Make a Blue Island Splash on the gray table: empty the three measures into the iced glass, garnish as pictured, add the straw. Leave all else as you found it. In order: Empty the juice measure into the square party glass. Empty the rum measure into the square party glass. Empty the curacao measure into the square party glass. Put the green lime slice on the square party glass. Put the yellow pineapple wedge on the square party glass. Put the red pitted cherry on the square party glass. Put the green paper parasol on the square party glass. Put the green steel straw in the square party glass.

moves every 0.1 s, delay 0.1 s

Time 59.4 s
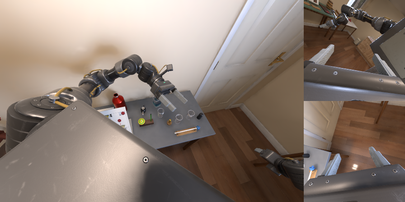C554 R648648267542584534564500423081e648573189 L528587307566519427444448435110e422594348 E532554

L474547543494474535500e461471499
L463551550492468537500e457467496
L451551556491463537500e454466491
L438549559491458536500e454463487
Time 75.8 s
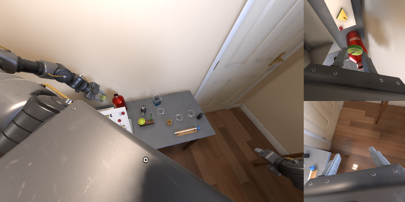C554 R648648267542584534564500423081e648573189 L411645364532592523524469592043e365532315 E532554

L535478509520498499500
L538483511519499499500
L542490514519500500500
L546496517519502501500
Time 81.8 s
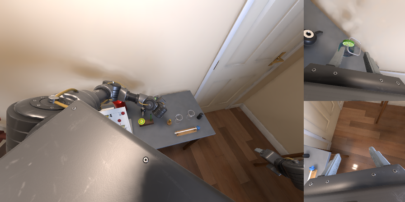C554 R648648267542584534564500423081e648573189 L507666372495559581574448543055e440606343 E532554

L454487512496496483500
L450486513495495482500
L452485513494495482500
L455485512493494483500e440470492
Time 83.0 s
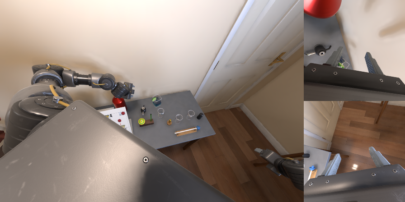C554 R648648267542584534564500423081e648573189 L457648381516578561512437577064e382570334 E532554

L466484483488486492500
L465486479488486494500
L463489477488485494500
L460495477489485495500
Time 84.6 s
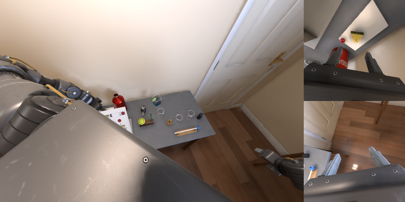C554 R648648267542584534564500423081e648573189 L397678357516597521428497569064e367555321 E532554

hold
hold
hold
hold
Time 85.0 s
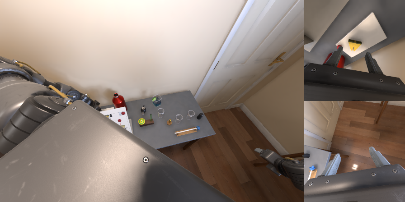C554 R648648267542584534564500423081e648573189 L394683355516597519424500565064e368557321 E532554

L502516503499499500500
L504532505499499500497
L504534504
L501525502500499501496
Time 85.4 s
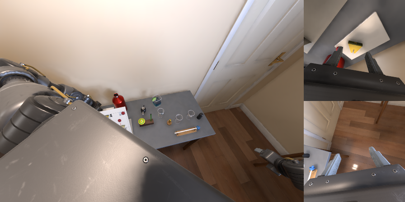C554 R648648267542584534564500423081e648573190 L395689356516597518424501564064e370563323 E532554

L500518501
L500514500500500500497
L500507499
hold
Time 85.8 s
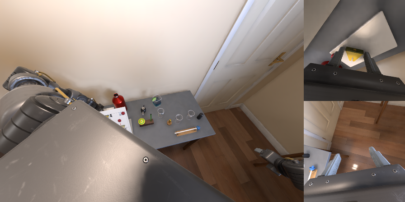C554 R648648267542584534564500423081e648573189 L395698357516597518423500564057e373572324 E532554

hold
L499500500501500501497
L500500500501500501496
L500500500500500500500
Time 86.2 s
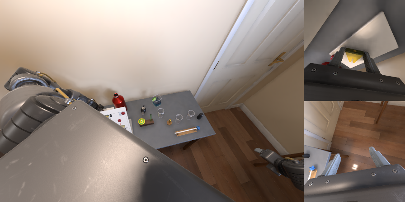C554 R648648267542584534564500423081e648573189 L395698357515597518423500564054e373572323 E532554

L500500500500500500497
L500500500500500500500
L500500500500500500497
hold
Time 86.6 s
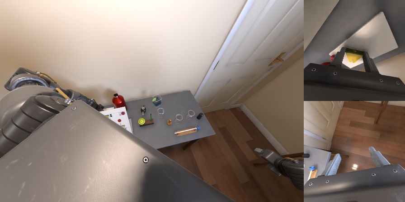C554 R648648267542584534564500423081e648573189 L395698357515597519423500564049e373572324 E532554

hold
hold
hold
L500500500500500500496
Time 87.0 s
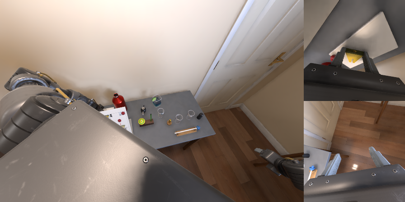C554 R648648267542584534564500423081e648573189 L395698357515597519423500564049e373572324 E532554

L500500500500500500509
hold
hold
hold
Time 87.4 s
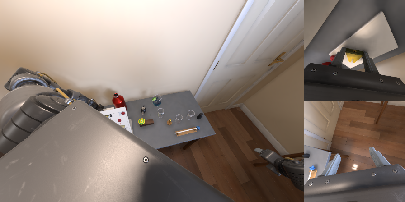C554 R648648267542584534564500423081e648573189 L395698357515597519423500564048e373572324 E532554

hold
L500485501500501500500
L501470503502502502500
L503461507505506505500
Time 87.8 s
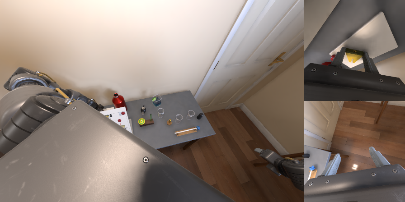C554 R648648267542584534564500423081e648573189 L395696357515597519424500564049e372570323 E532554

L506459511508510508500
L507459514510511510500
L508460515511511511500
L509460515511512511500
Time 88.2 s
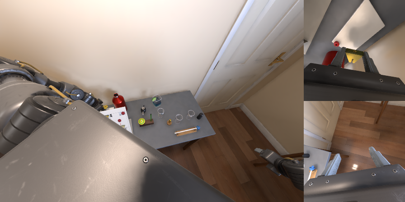C554 R648648267542584534564500423081e648573190 L397679361507596528433484572049e368558322 E532554

L510461515511512510500
L512461515511512510500
L513461515511512510500
L515462515511512509500
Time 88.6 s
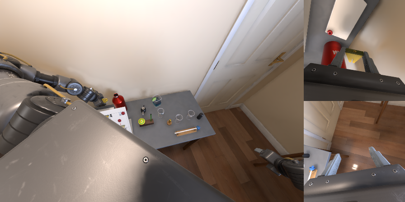C554 R648648267542584534564500423081e648573189 L401663367499591542450463578049e366549319 E532554

L517464514511512509500e496492494
L520465514511512509500
L524467515511512508500
L527471514511513508500
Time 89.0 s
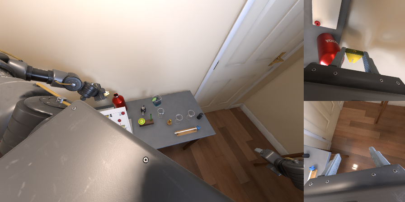C554 R648648267542584534564500423081e648573189 L408647374496582557470445578049e365545317 E532554

L531474514511513507500
L535480513511514507500
L540487513510514508500
L543498513509513509500
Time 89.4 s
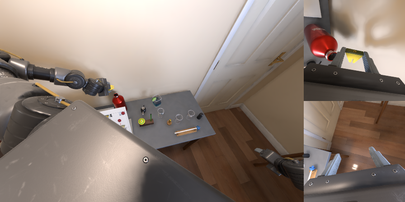C554 R648647267542584534564500423081e648573189 L421636379499572569492431572049e366547319 E532554

L547506514508513511500
L548515514506512513500
L548520513504511514500
L547523512503509516500
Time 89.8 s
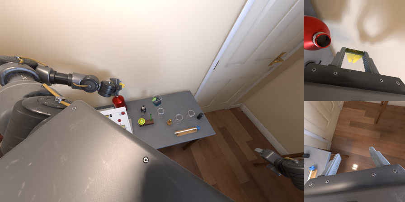C554 R648647267542584534564500423081e648573189 L440638385502564576517424563049e374563328 E532554

L547524512503508517500
L548523512503507517500
L548522511503506517500
L547520510503505518500
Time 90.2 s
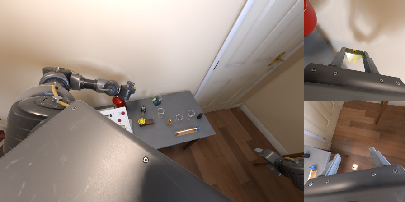C554 R648647267542584534564500423081e648573189 L460648391496561579542429557049e392581339 E532554

L549519509503504518500
L549517508503503518500
L547515506504503518500
L544513504504502519500
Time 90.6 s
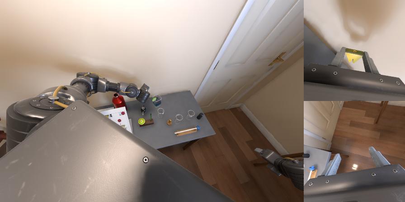C554 R648647267542584534564500423081e648573189 L482657395484555582565443550049e424596347 E532554

L542510502503501518500
L538510500502500518500
L534508498502499518500
L530507496502498518500
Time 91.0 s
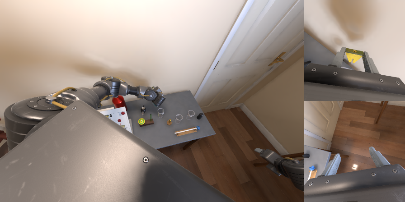C554 R648648267542584534564500423081e648573189 L499662396472545585579461547049e449603345 E532554

L528506495502497519500
L524506494501497519500
L521505493501497518500
L518505492500497518500
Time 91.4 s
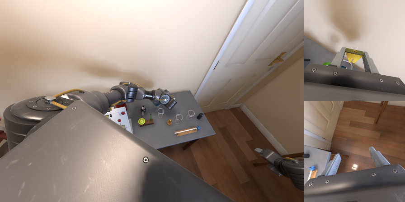C554 R648648267542584534564500423081e648573189 L511664395457533584585483550049e472606338 E532554

L516504492500497517500
L510502494500498510500
hold
hold
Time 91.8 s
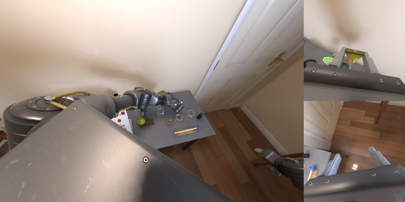C554 R648648267542584534564500423081e648573190 L516666392449524582585499553049e484607332 E532554

hold
hold
L501500500
L501503499500500501500
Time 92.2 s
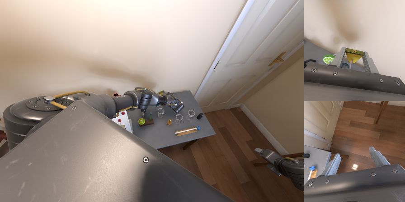C554 R648647267542584534564500423081e648573189 L516666392449524582585499553049e485607332 E532554

L502507497502499502500
L501510497502499502500
L501512498
L500512499
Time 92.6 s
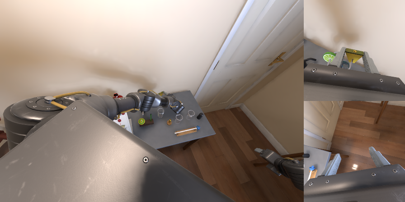C554 R648647267542584534564500423081e648573189 L517668391447522582584500554049e489608328 E532554

L500512499
L500509500
L500505500
hold
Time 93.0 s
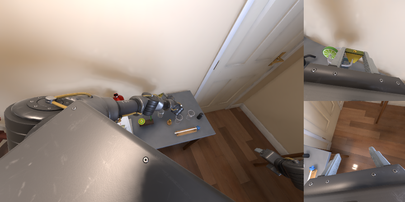C554 R648647267542584534564500423081e648573189 L517673391447522582584500554049e493609323 E532554

L500500500
hold
L500500501500500500511
L500500500
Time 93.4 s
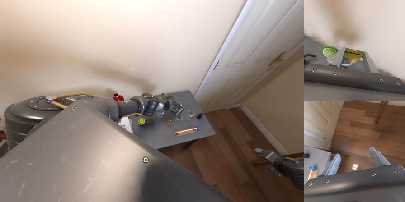C554 R648647267542584534564500423081e648573189 L517673391447522582584500554049e494609323 E532554

hold
hold
L503496495499501499500
L510488485498504498500
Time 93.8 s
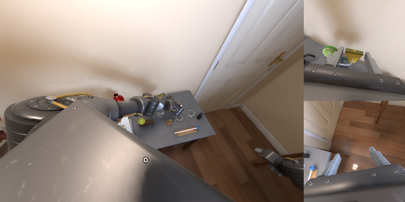C554 R648648267542584534564500423081e648573189 L517673391447522582584500554060e494609323 E532554

L515480480496507495500
L516474480494511493500
L511476486494510493500
L505487494
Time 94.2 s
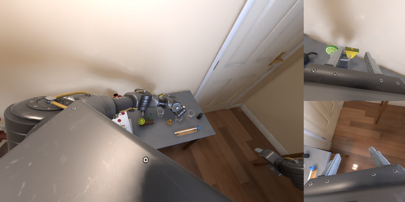C554 R648648267542584534564500423081e648573189 L522666384458530586589498545060e482609332 E532554

L501497499499501499500
hold
hold
L486497507497507501478e472496516
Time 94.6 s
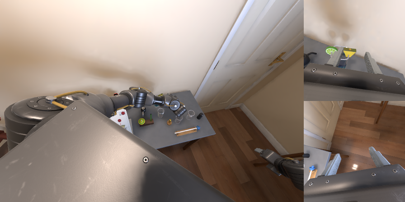C554 R648648267542584534564500423081e648573189 L523663382463534586591496541060e477608334 E532554

L471493514494514501500
L461492515492516502500
L461491511491516502500
L461490504490516503500
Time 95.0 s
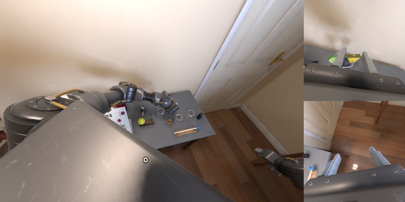C554 R648647267542584535564500423081e648573189 L514661386476540588596500527038e460605343 E532554

L461488498490516503500
L459486493489515503500
L456484490489515503500
L453483488489515503500
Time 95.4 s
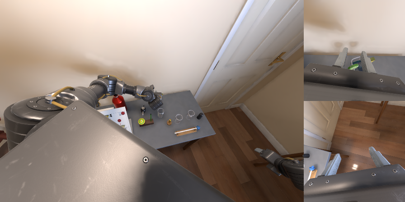C554 R648648267542584534564500423081e648573189 L498656386494552585600506503038e432598348 E532554

L452483487489515503500
L452482487490515504500
L453481487491516504500
L453482488491516504500e438446484
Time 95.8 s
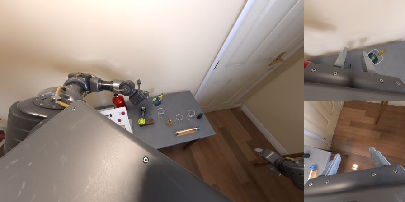C554 R648647267542584534564500423081e649573189 L479649380509565575598509481038e404590342 E532554

L452483490492517504500
L452485490493517504500
L451487489494517504500
L452489489494518504500
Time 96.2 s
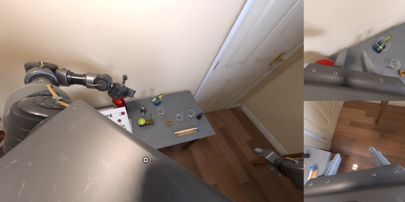C554 R648648267542584534564500423081e648573189 L456641375523575562588512454038e375563329 E532554

L452493488495518504500
L453499486495518504500
L453505484495518503500
L455512482496518502500
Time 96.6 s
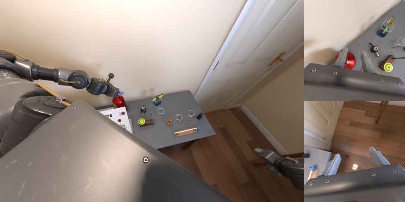C554 R648648267542584535564500423081e648573189 L436640369533581549572512432038e364543317 E532554

L456519480496518502500
L461527479496518501500
L465534480496518501500
L471540482496518500500
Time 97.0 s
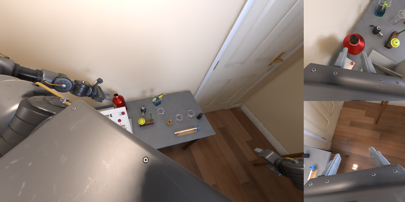C554 R648648267542584535564500423081e648573189 L420647362541584536554510416038e363537313 E532554

L475546484496518500500
L479548489496518500500
L483550493496518500500
L486550497496518500500
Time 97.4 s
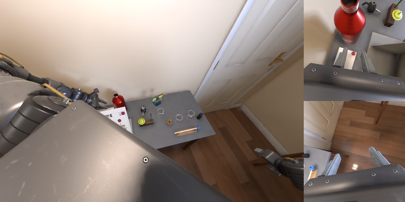C554 R648648267542584534564500423081e648573189 L409665355548585519530505405038e365548318 E532554

L489548499497517500500
L493530500498510500500
hold
L499500500
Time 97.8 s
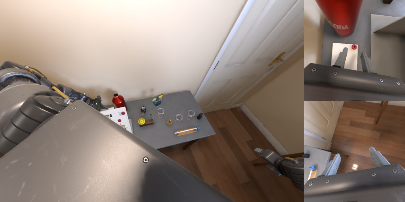C554 R648648267542584534564500423081e648573189 L405684354552585504508500400038e370565322 E532554

L501499499
hold
hold
L507515501500501500500
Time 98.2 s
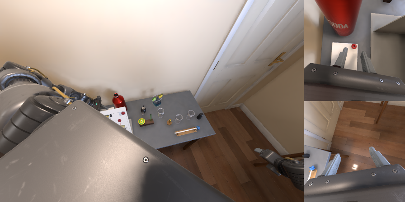C554 R648648267542584535564500423081e648573190 L405684354551586504508500400038e370565323 E532554

L514528501500501500497
L516529500
L512521501
L509515501501500501497
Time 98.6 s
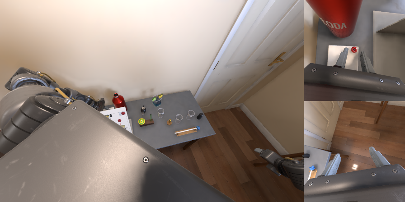C554 R648648267542584534564500423081e648573189 L409693354552586503507500400035e374573324 E532554

L508512500e507510504
L505507499500500500497e505505504
hold
hold
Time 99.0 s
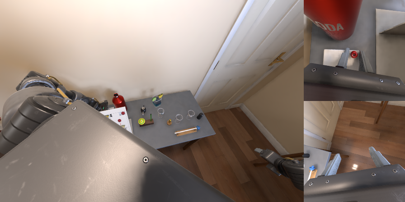C554 R648647267542584534564500423081e648573189 L412697354551586504507500400029e376578326 E532554

L499500500500500500497
hold
L500500500500500500497
hold
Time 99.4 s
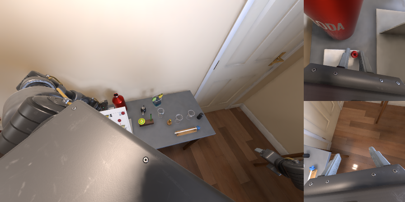C554 R648647267542584534564500423081e648573189 L412697355551586504507500400026e377578326 E532554

L500500500500500500497
hold
hold
hold
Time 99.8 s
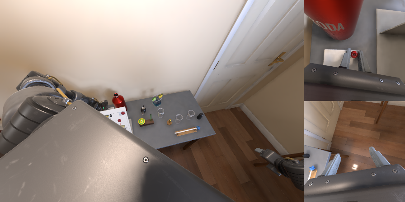C554 R648647267542584534564500423081e648573189 L412697355551586504507500400020e376578326 E532554

L500485499
L501470498498499500500
L502456495495499501500
L506450491491498501500
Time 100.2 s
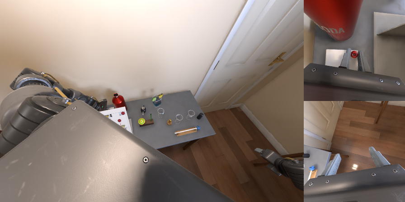C554 R648647267542584534564500423081e648573189 L412692354551586503508499400020e374572325 E532554

L508446490490497501500
L512447490489497501500
L518448492489496501500
L524453495491494502500
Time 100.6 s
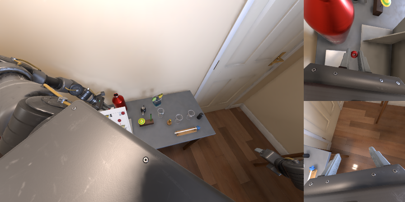C554 R648647267542584534564500423081e648573189 L415670350550587494512486402020e368555322 E532554

L533460499493491503500
L542469503494488503500
L549480509496487503500
L551491514498487502500
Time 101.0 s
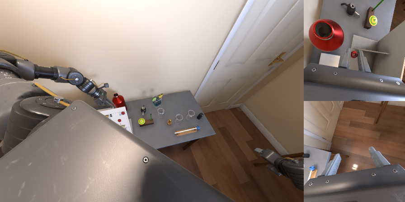C554 R648647267542584534564500423081e648573190 L429653350547588491525477406020e367549320 E532554

L551499519500487502500
L550503522502487502500
L550505523505486501500
L550506522507485501500
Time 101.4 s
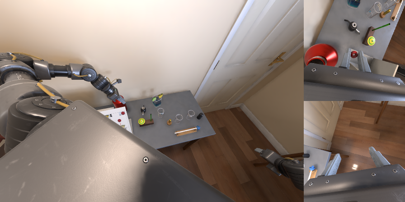C554 R648647267542584534564500423081e648573189 L450651357545589500544478413020e373558328 E532554

L551507522508485501500e530526524
L550508522507484501500
L550509522507483501500
L549510520506483501500
